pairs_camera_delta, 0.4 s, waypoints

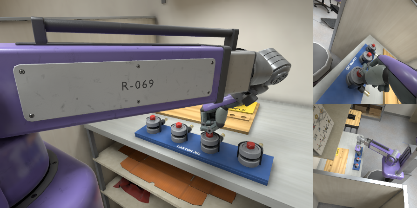R 166 87 548, 5 93 38, -81 -18 56, 0, tips 35 70 96, 18 34 77, 5 29 74, -8 26 69, -19 29 65. Base. Camera 365, -7 -92 -39

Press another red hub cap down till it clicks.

position x=-4 y=-3 z=+1 rotation rx=+0.6 ry=+0.4 rz=-0.6 thumb thumb_x=-4 thumb_y=-12 thumb_z=+12 index index_x=-1 index_y=+0 index_z=+1 middle middle_x=+0 middle_y=+0 middle_z=+0 ring ring_x=+0 ring_y=+0 ring_z=+0 little little_x=+0 little_y=+0 little_z=+0 | base forward=+0 left=+0 turn_left=+0.0
